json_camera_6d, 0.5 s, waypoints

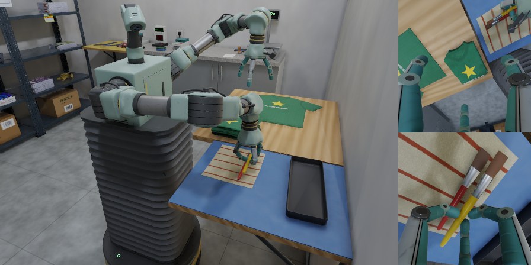R 204 115 1031, 10 89 44, 92 8 -38, 15, tips 0 -18 133, 12 8 132, -11 7 132. L 238 -239 1144, 0 88 48, -38 44 -81, 142, tips 0 82 147, 71 -41 147, -71 -41 147. Base. Camera 628, 0 -88 -48
{"right": {"position": [0.204, 0.115, 1.031], "rotation": [0.379, -0.441, 0.814, 0.920, 0.082, -0.384], "gripper": 0.015, "thumb": [0.000, -0.018, 0.133], "index": [0.012, 0.008, 0.132], "middle": [-0.011, 0.007, 0.132]}, "left": {"position": [0.238, -0.239, 1.144], "rotation": [0.927, 0.176, -0.331, -0.375, 0.443, -0.814], "gripper": 0.142, "thumb": [0.000, 0.082, 0.147], "index": [0.071, -0.041, 0.147], "middle": [-0.071, -0.041, 0.147]}, "base": [0.000, 0.000, 0.000]}

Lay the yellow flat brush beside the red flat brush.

{"right": {"position": [0.162, 0.108, 1.050], "rotation": [0.395, -0.439, 0.807, 0.912, 0.079, -0.403], "gripper": 0.001, "thumb": [0.000, -0.015, 0.131], "index": [0.011, 0.006, 0.130], "middle": [-0.011, 0.005, 0.131]}, "left": {"position": [0.238, -0.239, 1.145], "rotation": [0.927, 0.176, -0.331, -0.375, 0.445, -0.813], "gripper": 0.142, "thumb": [0.000, 0.082, 0.147], "index": [0.071, -0.041, 0.147], "middle": [-0.071, -0.041, 0.147]}, "base": [0.000, 0.000, 0.000]}
